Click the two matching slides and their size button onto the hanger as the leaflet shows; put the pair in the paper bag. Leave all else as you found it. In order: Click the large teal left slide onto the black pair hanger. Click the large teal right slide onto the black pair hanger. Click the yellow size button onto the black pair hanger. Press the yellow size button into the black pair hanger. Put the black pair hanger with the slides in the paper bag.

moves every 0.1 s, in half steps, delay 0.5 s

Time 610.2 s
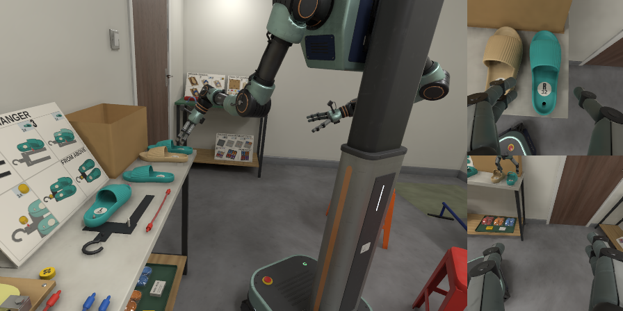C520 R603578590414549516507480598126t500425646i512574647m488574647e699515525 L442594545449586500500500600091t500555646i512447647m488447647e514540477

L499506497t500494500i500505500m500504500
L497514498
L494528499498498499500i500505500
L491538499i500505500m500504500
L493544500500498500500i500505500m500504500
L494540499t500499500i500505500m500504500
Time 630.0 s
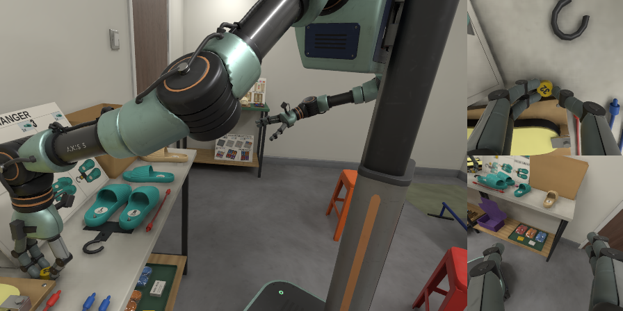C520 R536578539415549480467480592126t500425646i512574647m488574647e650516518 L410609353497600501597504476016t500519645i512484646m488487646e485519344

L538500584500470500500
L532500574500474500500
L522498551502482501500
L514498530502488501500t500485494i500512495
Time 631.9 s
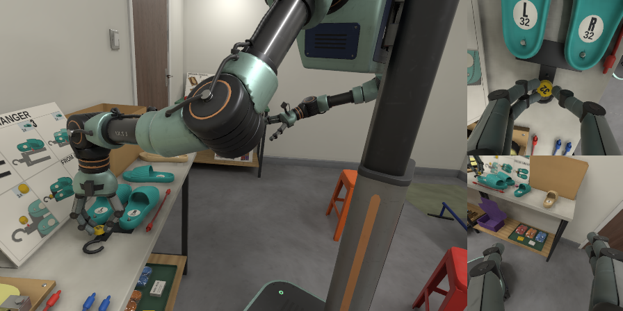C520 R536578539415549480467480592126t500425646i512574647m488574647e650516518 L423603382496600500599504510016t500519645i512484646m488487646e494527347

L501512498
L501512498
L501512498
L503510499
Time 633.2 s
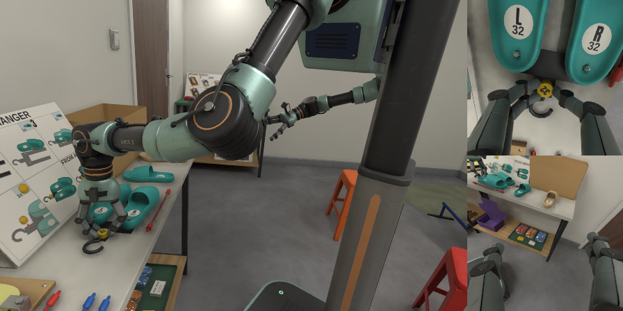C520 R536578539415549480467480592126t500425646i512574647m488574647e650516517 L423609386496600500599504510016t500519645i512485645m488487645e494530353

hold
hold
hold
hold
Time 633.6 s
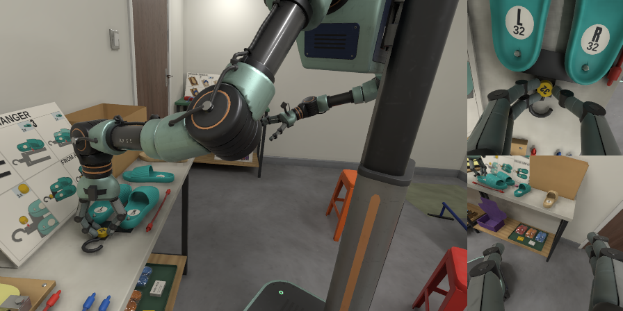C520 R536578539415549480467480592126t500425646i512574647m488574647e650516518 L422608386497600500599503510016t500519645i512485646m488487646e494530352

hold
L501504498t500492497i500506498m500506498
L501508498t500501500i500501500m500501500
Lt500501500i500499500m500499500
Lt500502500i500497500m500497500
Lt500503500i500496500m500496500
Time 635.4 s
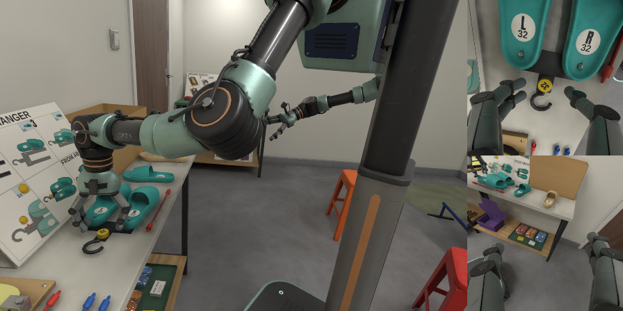C520 R536578539415549480467480592126t500425646i512574647m488574647e650516518 L423603386496600500599504512068t500543646i512458647m488458647e494529350

L512470538504462512500
L509476539503464511500
L505480538504464512500
L499488539504464512500
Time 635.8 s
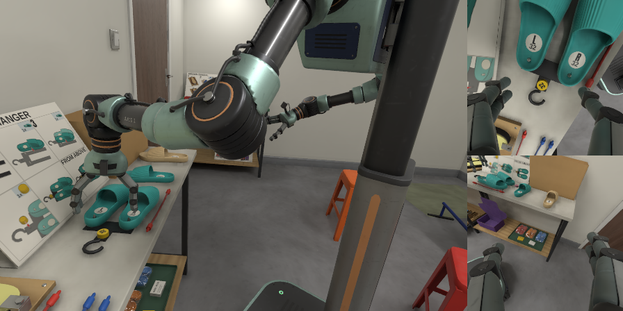C520 R536578539415549480467480592126t500425646i512574647m488574647e650516518 L424594392490599500595510530108t500563646i512438647m488438647e495527346

L496494537504464512500
L495498539504464512500
L495498539503464514500
L493500538502464513500
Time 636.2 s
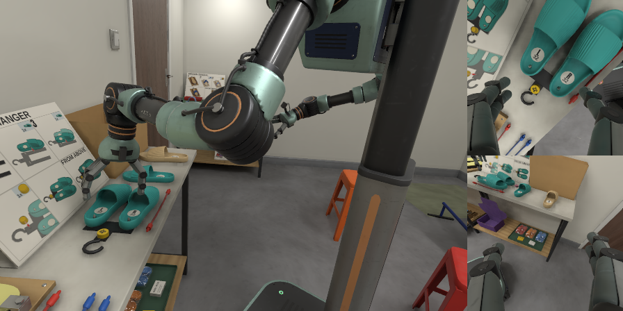C520 R536578539415549480467480592126t500425646i512574647m488574647e650516518 L426589399482598499584516551109t500564646i512438646m488438647e498530349

L493498538503464511500
L492500540504464512500
L493500538503464514500
L493498538503464514500
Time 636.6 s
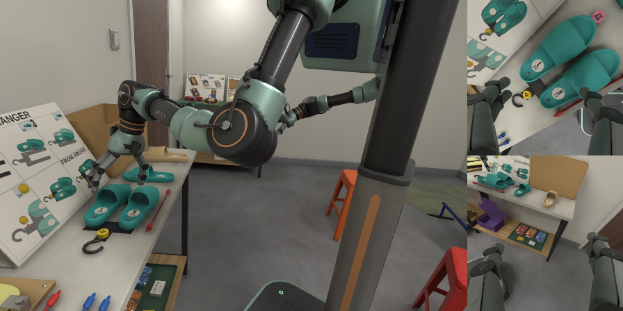C520 R536578539415549480467480592126t500425646i512574647m488574647e650516518 L425587407474597497566520572109t500564646i512438646m488438647e501536358

L493498538503464514500
L494498536504466512500
L495500532503470511500
L494498525502478508500
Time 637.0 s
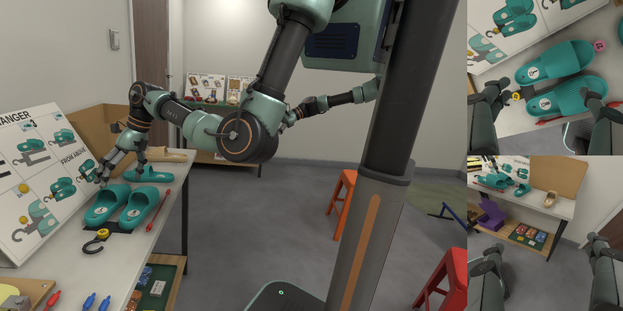C520 R536578539415549480467480592126t500425646i512574647m488574647e650516518 L423588416467594490540523589109t500564646i512438646m488438647e505542372

L498498515501486506500
L500500504501492503500
L500500500
hold
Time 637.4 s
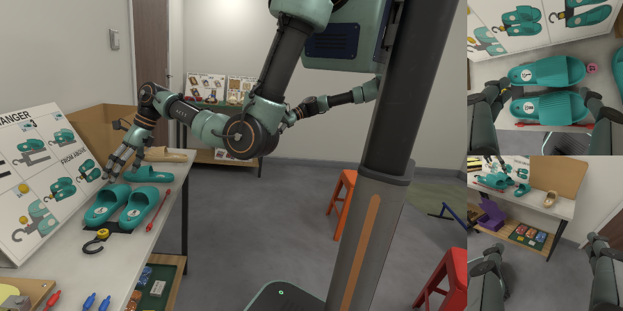C520 R536578539415549480467480592126t500425646i512574647m488574647e650515518 L422587424462591484514523596109t500564646i512438646m488438647e508544386

hold
hold
hold
hold
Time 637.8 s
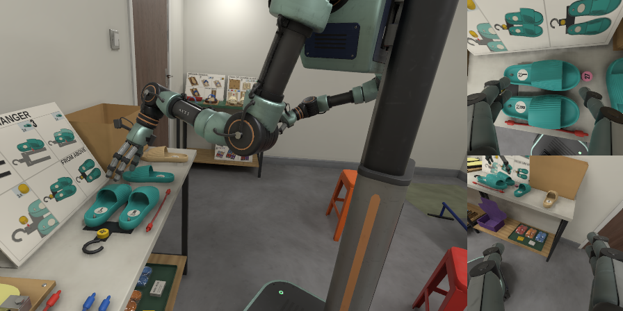C520 R536578539415549480467480592126t500425646i512574647m488574647e650515518 L421587427461590480504523597109t500564646i512438646m488438647e508544393

hold
hold
L500500496
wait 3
L499504497t500495499i500505500m500505500
L495510497
L489520495t500495500i500505500m500505500
L485528493502500501500i500505500m500505500
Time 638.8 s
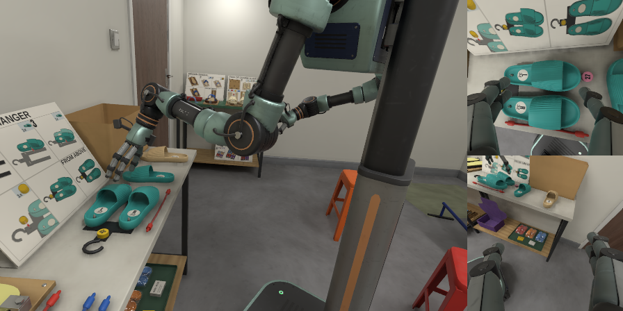C520 R536578539415549480467480592126t500425646i512574647m488574647e650515518 L421588427460590480504523597109t500564646i512438646m488438647e508544392

L484534492t500498500i500506500m500505500
L484534492t500498500i500506500m500505500
L486528492t500497500i500506500m500505500
L491522492t500497500i500506500m500505500
L494514494t500496500i500506500m500505500
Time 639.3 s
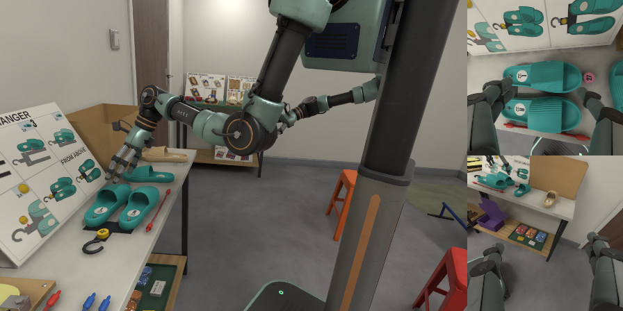C520 R536578539415549480467480592126t500425646i512574647m488574647e650515518 L419590427460590480504523597100t500559645i512442646m488442647e507543392

L497508498t500496500i500506500m500505500
L498502499t500496500i500506500m500505500
Lt500496500i500505500m500505500
Lt500496500i500505500m500505500
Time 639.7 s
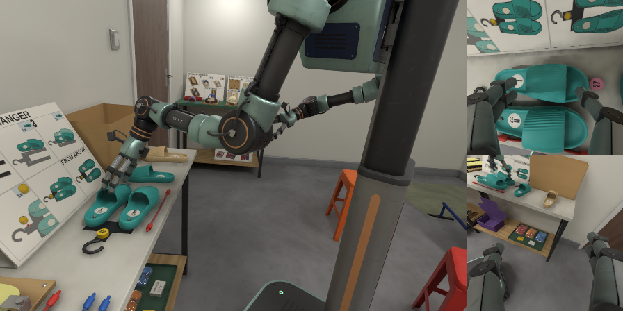C520 R536578539415549480467480592126t500425646i512574647m488574647e650515518 L416597426460590481503523597091t500557646i512449646m488448646e505543392

Lt500496500i500505500m500505500
Lt500495500i500505500m500505500
Lt500496500i500499500m500505500
Lt500496500m500505500
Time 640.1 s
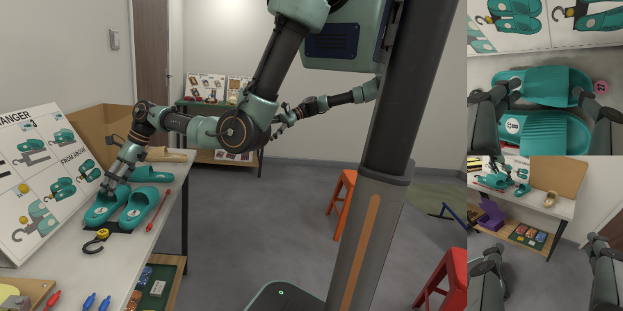C520 R536578539415549480467480592126t500425646i512574647m488574647e650515518 L415599425460590481503523597082t500553646i512455646m488453646e504543392

Lt500501500m500505500
Lt500495500i500505500m500504500
Lt500482498i500514498m500513498
Lt500470494i500523496m500521496
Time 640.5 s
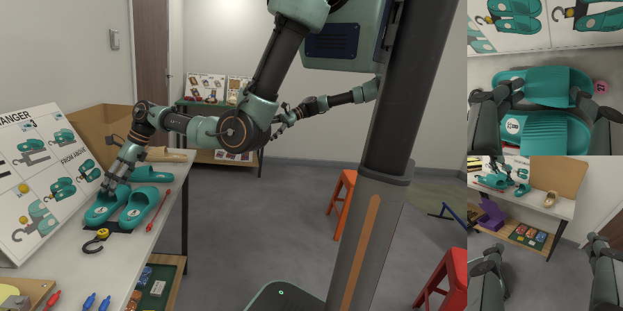C520 R536578539415549480467480592126t500425646i512574647m488574647e650515518 L415599425460590481503522597072t500548646i512460646m488459646e504543392

Lt500467493i500524496m500524495
Lt500466492i500526495m500526494
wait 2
L501494498
L501484498
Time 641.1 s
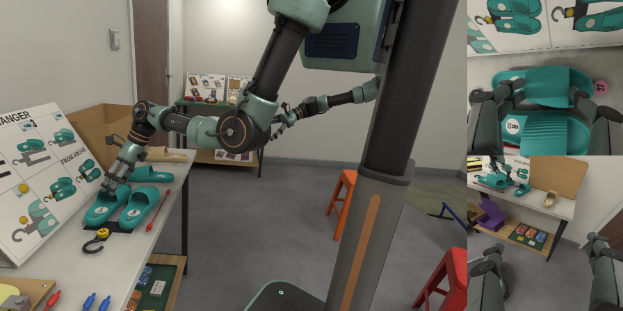C520 R536578539415549480467480592126t500425646i512574647m488574647e650515518 L415600425460590481503522597064t500544645i512462646m488463646e504543392

L501464498
L499444497
L496422495
L492406490
L483402485
L473402479
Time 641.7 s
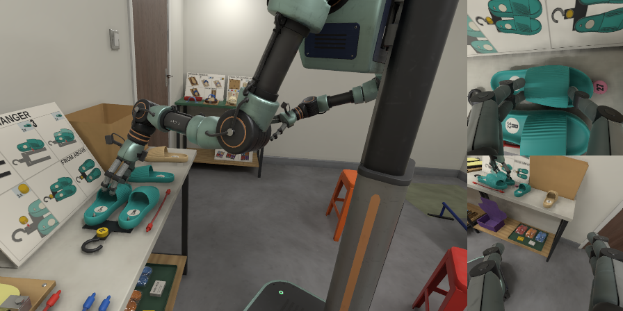C520 R536578539415549480467480592126t500425646i512574647m488574647e650515518 L415598425460590481503522597064t500544645i512462646m488463646e504543391

L465402474
L459404470
L459404468500498500500
L459406468
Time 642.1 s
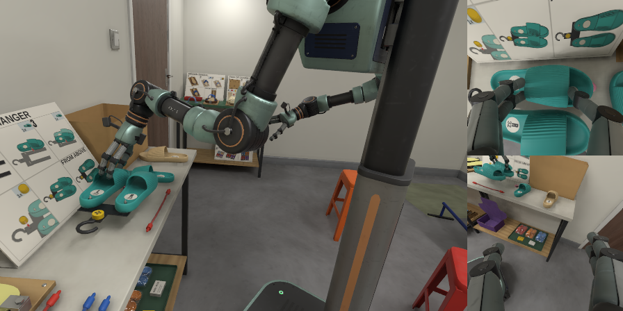C520 R536578539415549480467480592126t500425646i512574647m488574647e650515518 L414583424460590481503522597064t500544645i512462646m488463646e502542390

L464412471
L469422474
L477442481
L486462489
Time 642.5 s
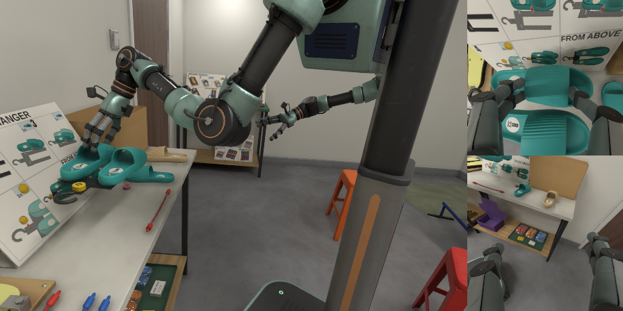C520 R536578539415549480467480592126t500425646i512574647m488574647e650515518 L407563420460590481503522597064t500544645i512462646m488463646e491537386

L494482494
hold
hold
hold
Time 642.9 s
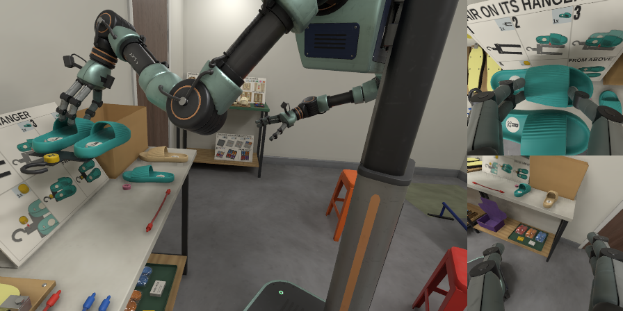C520 R536578539415549480467480592126t500425646i512574647m488574647e650515518 L399545414460590481503522598064t500544645i512462646m488463646e478529382

hold
B501499500
B505495500
B511488500
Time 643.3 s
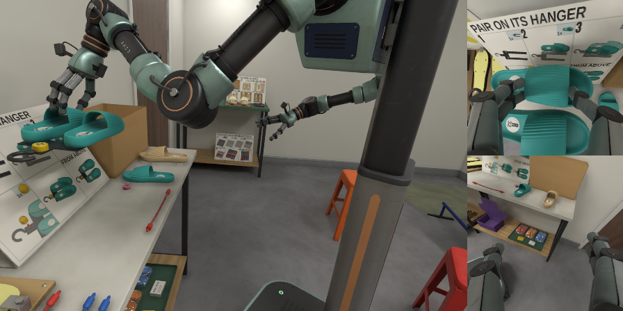C520 R536578539415549480467480592126t500425646i512574647m488574647e650515518 L397541412460590481503522598064t500544645i512462646m488463646e475527381

B518481500
L502496508498500499500 B524476499
B529471499
B533465499
B538460499
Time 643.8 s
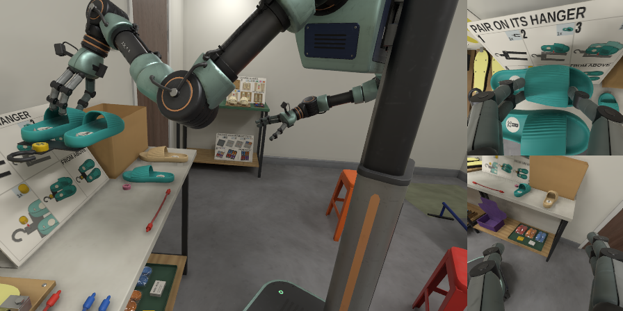C520 R536578539415549481467480592126t500425646i512574647m488574647e650515518 L396541413460590481503522598064t500544645i512462646m488463646e475527382

B542457499
B546453499
B547451499
L502498501 B549449499
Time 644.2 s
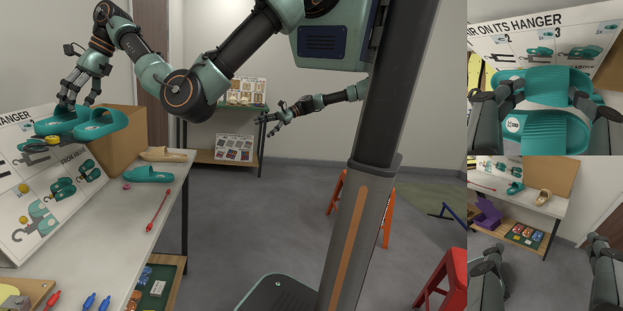C520 R534578553415549481468480592126t500425646i512574647m488574647e648516531 L394541427460590481503522597064t500544645i512462646m488463646e473527396

B550448499
B550448499
B551447499
B548450499
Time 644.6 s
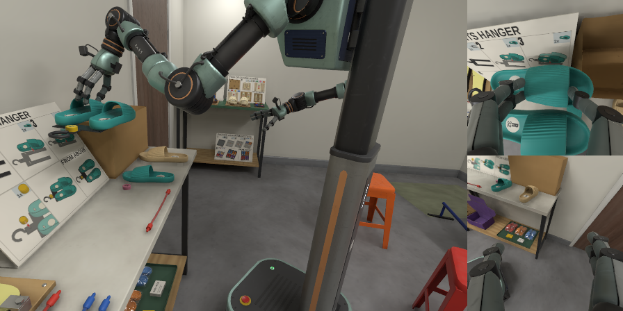C520 R531578574415549481468480592126t500425646i512574647m488574647e645516556 L392541448460590481503522597064t500544645i512462646m488463646e469527421

B547451499
B545453499
B542456499
B538461499
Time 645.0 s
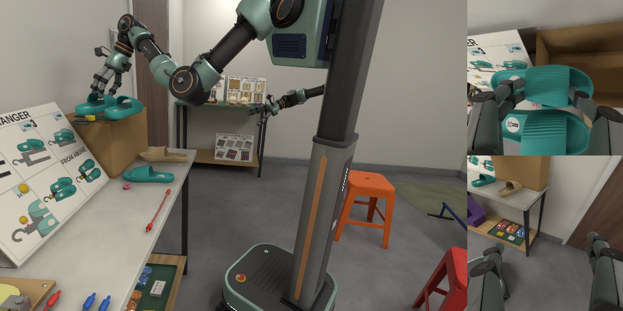C520 R527578608415549481468480593126t500425646i512574647m488574647e641515586 L387541482460590481503522597064t500544645i512462646m488463646e465527451

B534465499
B528470499
B522477500
B517483500
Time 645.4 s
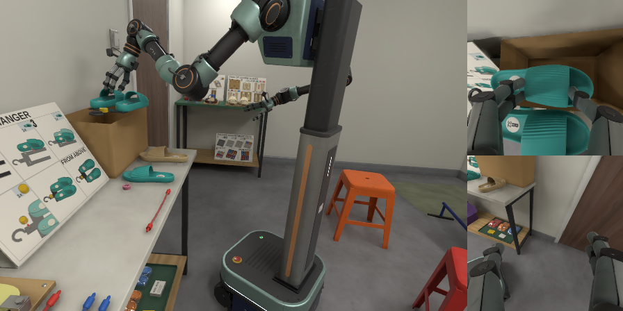C520 R524578637415549481468480593126t500425646i512574647m488574647e637515614 L383541512460590481504522597064t500544645i512462646m488463646e461527480

B511489500
B505494500
hold
hold
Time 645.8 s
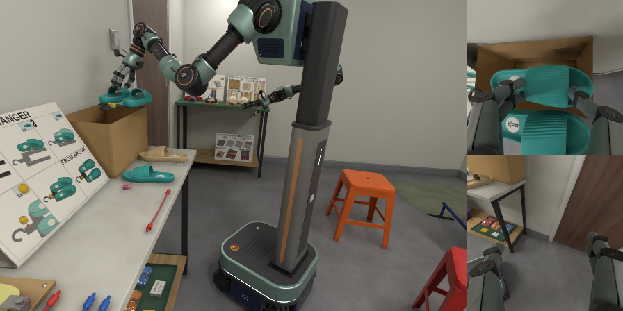C520 R521578658415549481468480593126t500425646i512574647m488574647e635515635 L380541534460590481504523597064t500544645i512462646m488463646e459527501

hold
hold
hold
hold
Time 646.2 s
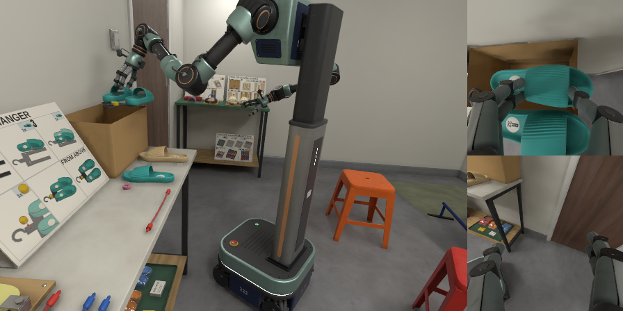C520 R520578665415549481468480593126t500425646i512574647m488574647e634515642 L379541540460590481504522597064t500544645i512462646m488463646e458527508

hold
hold
L495498492
L482498487
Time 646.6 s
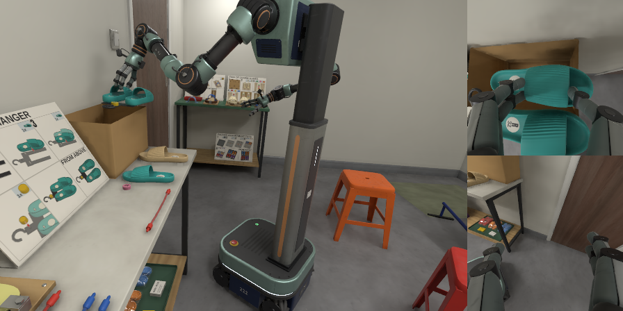C520 R521578665415549482468480593126t500425646i512574647m488574647e634515642 L380541540460590481504522597064t500544645i512462646m488463646e458527508

L464500478500498500500
L452500471
L448502466500498500500
L450500467500498500500
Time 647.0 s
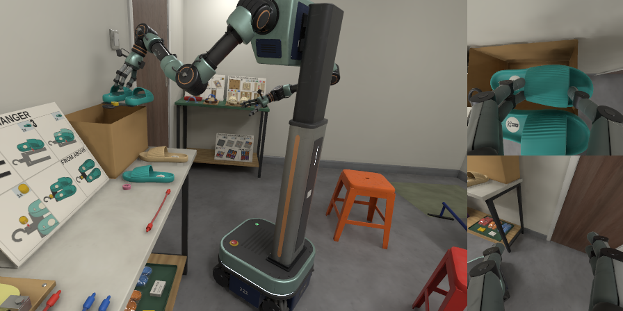C520 R520578665415549482468480593126t500425646i512574647m488574647e634515642 L379541540460590481504522597064t500544645i512462646m488463646e458527508

L464500475500498500500
L477496484
L491496492
hold
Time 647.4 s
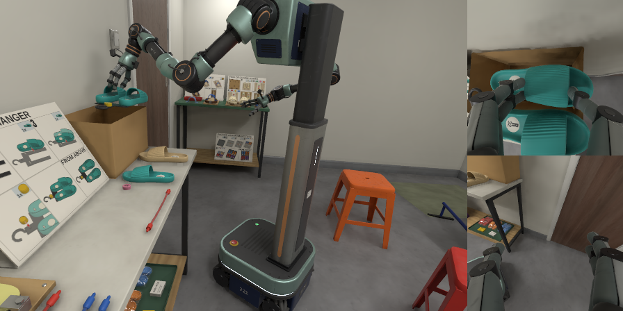C520 R520578665415549481468480593126t500425646i512574647m488574647e634515642 L373541536460590481503522597064t500544645i512462646m488463646e454524506

hold
hold
hold
hold
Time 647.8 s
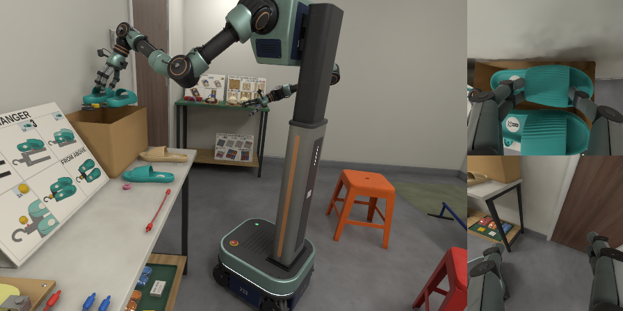C520 R520578665415549482468480593126t500425646i512574647m488574647e634515642 L364542531461590480502522597064t500544645i512462646m488463646e450520505

hold
hold
hold
hold
L504496500
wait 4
L504502490500498500500
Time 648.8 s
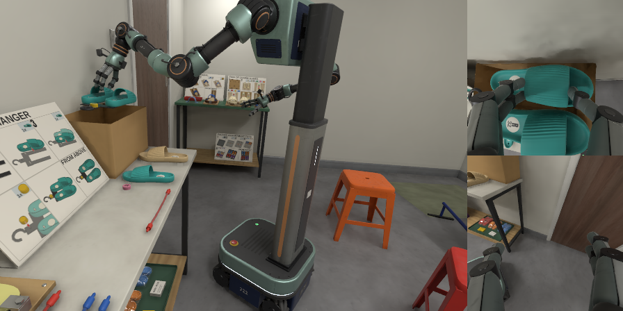C520 R520578665415549482468480593126t500425646i512574647m488574647e634515642 L363542531461590480502522597064t500544645i512462646m488463646e450519505

L503508483
L504522479
L505538480
L506562487
L503578495
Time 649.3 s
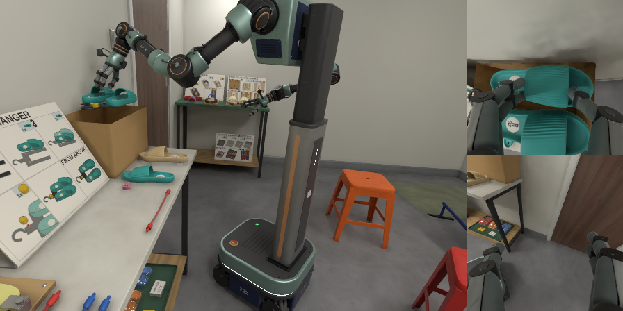C520 R520578665415549482468480593126t500425646i512574647m488574647e634515642 L364542531461590480502522597064t500544645i512462646m488463646e450519505

L503590499
L503594499
L503598499
L503598499
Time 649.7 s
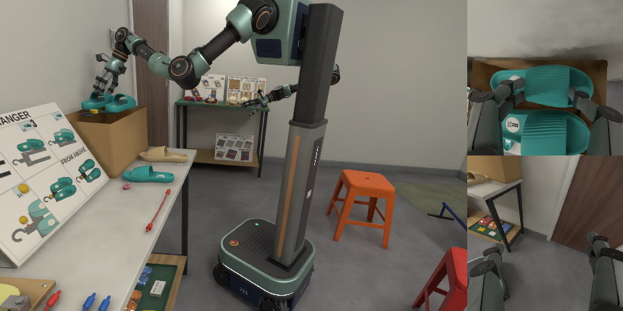C520 R520578665415549482468480593126t500425646i512574647m488574647e634515642 L364548527461590480501522598064t500544645i512462646m488463646e452521501

L503598499
L503594499
L503578499
L501562498
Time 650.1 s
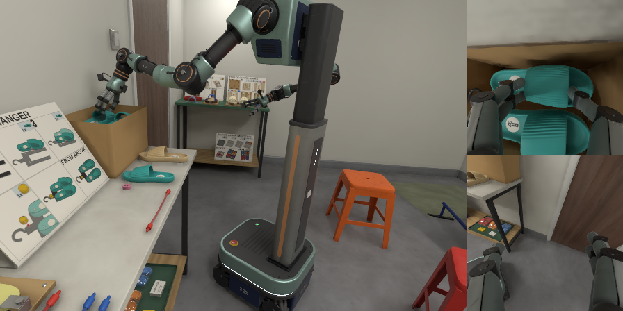C520 R520578665415549482468480593126t500425646i512574647m488574647e634515642 L364568527461590480501522597064t500544645i512462646m488463646e457525502

L501544498
L503532499
L503518499
L503510499
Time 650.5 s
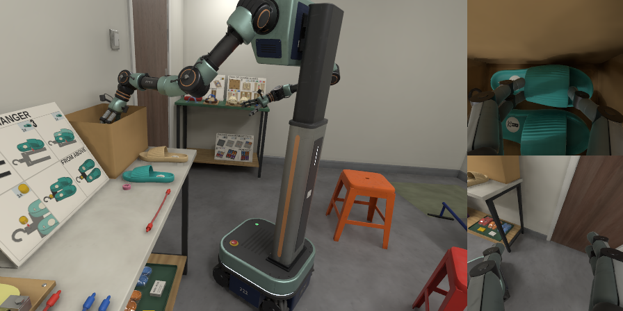C520 R520578665415549482468480593126t500425646i512574647m488574647e634515642 L364589527461590480501522597064t500544645i512462646m488463646e460528507

hold
L503500499
hold
hold
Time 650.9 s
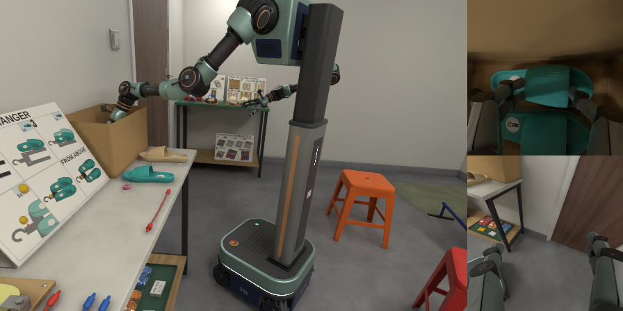C520 R520578665415549482468480593126t500425646i512574647m488574647e634515642 L364598527461590480501522598064t500544645i512462646m488463646e460529510

Lt500475496i500519497m500520496
Lt500491499i500507499m500507499
Lt500501500i500499500m500499500
Lt500502500i500498500m500498500
Lt500503500i500497500m500497500
Lt500503500i500496500m500496500
Lt500509500i500489500m500487500
Lt500505500i500491500m500489500
Lt500502500m500493500
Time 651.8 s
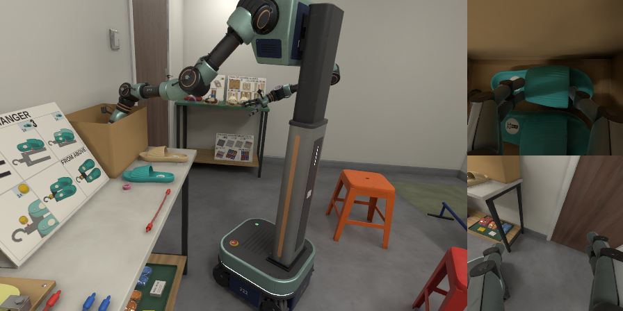C520 R520578665415549482468480593126t500425646i512574647m488574647e634515642 L364599527461590480501522598066t500545645i512461646m488462646e460529511

hold
hold
hold
hold
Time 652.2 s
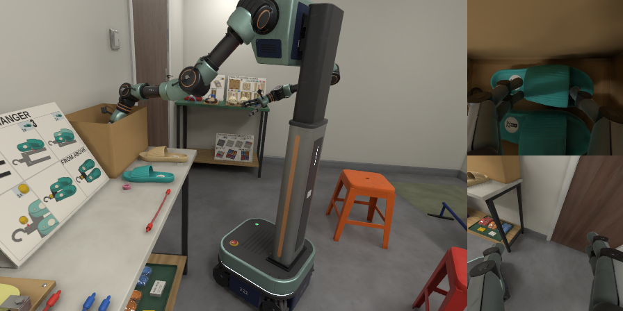C520 R520578665415549482468480593126t500425646i512574647m488574647e634515642 L364600527461590480501522597076t500550645i512456647m488457647e460529511

L503492499
L506484501
L511468502
L514452499
L515432495
L515420491
L513408487
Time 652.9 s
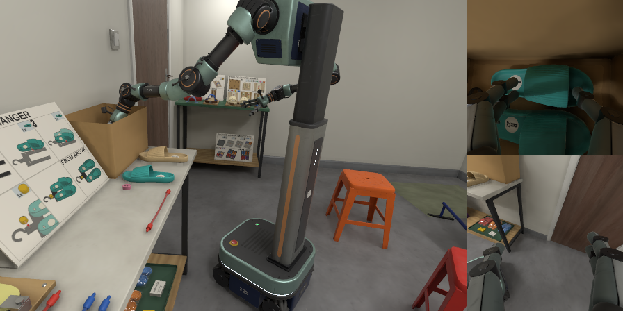C520 R520578665415549482468480593126t500425646i512574647m488574647e634515642 L365599527461590480501522597085t500552645i512450647m488450647e460529511

L511404486
L513398487
L513402490
L516400493
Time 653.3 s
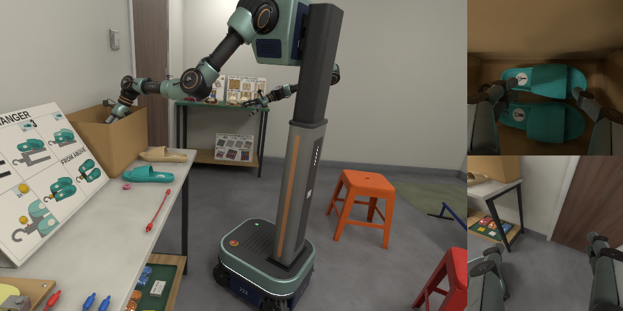C520 R520578665415549481468480593126t500425646i512574647m488574647e634515642 L367590527461590480501522597085t500552645i512450647m488450647e462530506

L518402494
L517408496
L514424497
L511446497
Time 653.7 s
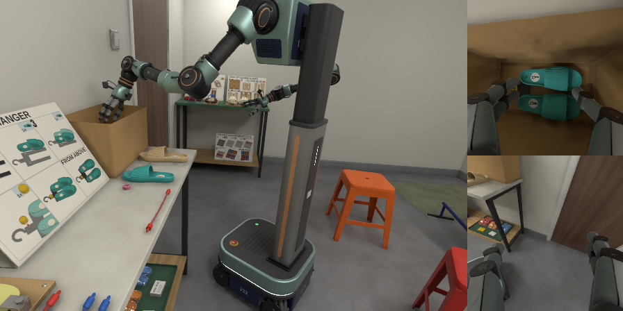C520 R520578665415549481468480593126t500425646i512574647m488574647e634515642 L369570525460590480501522597085t500552645i512450647m488450647e461528497

L507466497
L504482498
hold
hold
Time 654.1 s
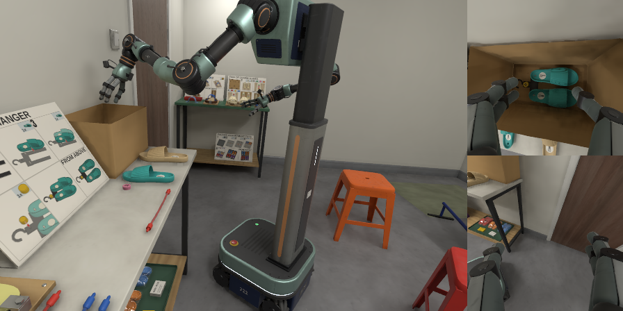C520 R520578665415549482468480593126t500425646i512574647m488574647e634515642 L373550524460590480501522598085t500552645i512450647m488450647e457523492

hold
hold
hold
hold
